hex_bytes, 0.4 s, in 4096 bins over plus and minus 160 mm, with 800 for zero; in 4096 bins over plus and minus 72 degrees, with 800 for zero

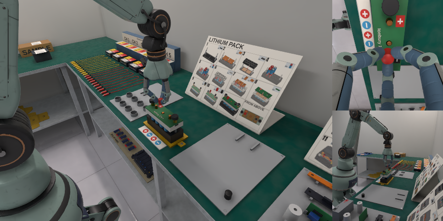R -39 349 580, 0 100 -1, 99 0 11, 13, tips 0 -13 146, 12 7 146, -14 8 146. Base. Camera 490, -3 57 82, 100 5 0

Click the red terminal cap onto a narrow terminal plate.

972743849800800800FF18008008007F28027F3800800800800800800
